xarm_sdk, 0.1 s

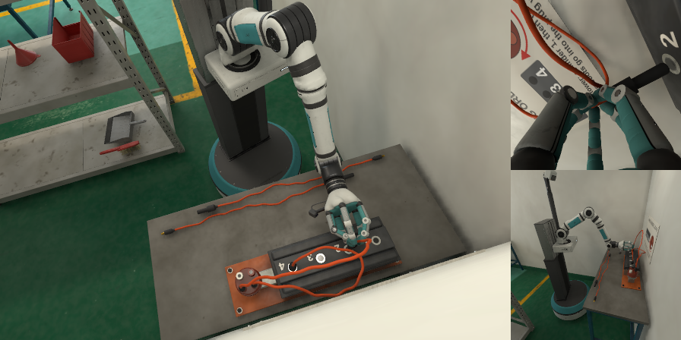R 806 -71 1017, 94 -35 2, 35 94 -1, 9, tips 0 -7 141, 10 -8 144, 9 11 144, -11 11 146, -10 -7 144. Base. Camera 853 -335 1828, -42 16 -89, 52 85 -9
arm.set_servo_cartesian([806.5, -71.1, 1017.4, -32.6, 88.5, -53.1])
arm.set_gripper_position(48)
arm.move_thumb(0.0, -7.5, 141.3)
arm.move_index(10.2, -7.5, 144.5)
arm.move_middle(8.9, 10.8, 144.2)
arm.move_ring(-11.3, 11.4, 146.0)
arm.move_little(-9.9, -6.7, 144.0)
base.move(0.0, 0.0, 0.0)

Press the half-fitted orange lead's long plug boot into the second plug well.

arm.set_servo_cartesian([806.3, -71.5, 1012.9, -36.6, 88.1, -57.2])
arm.set_gripper_position(0)
arm.move_thumb(0.0, -3.9, 139.5)
arm.move_index(-3.1, 0.7, 134.9)
arm.move_middle(-1.3, -2.4, 134.6)
arm.move_ring(2.1, -2.7, 134.4)
arm.move_little(2.6, 1.6, 134.5)
